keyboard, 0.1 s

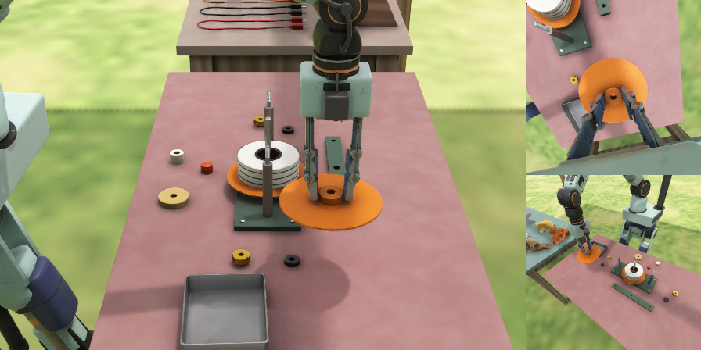R 96 629 1053, 0 100 0, 100 0 -3, 37. Base. Camera 805, 0 50 86, 100 1 0

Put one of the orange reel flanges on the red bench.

> d5 f16 s16 x9
